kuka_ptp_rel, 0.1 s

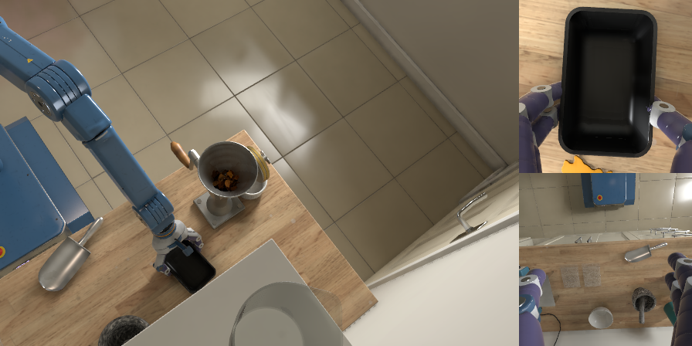R joints 172 -21 65 22 -107 -81, 457 -52 496, -4 0 -100, 1 100 0, 126, tips 0 -75 146, 12 74 147, -12 74 147. L joints 113 14 61 -8 -27 91, 749 360 27, 39 7 -92, 15 -99 -1, 75, tips 0 48 145, 12 -45 146, -12 -42 147. Torso joints 781. Camera 982 189 1370, -21 33 -92, 60 79 15

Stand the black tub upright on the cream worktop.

R: PTP_REL {A1 0.10, A2 0.00, A3 0.11, A4 0.01, A5 0.02, A6 -0.04}
L: PTP_REL {A1 -0.01, A2 0.00, A3 0.02, A4 -0.01, A5 0.06, A6 0.01}
L: GRIP(89.9)
L: SET_thumb({thumb_x 0.0, thumb_y 6.9, thumb_z 0.0})
L: SET_index({index_x 0.0, index_y -7.3, index_z 0.0})
L: SET_middle({middle_x 0.0, middle_y -8.8, middle_z 0.0})
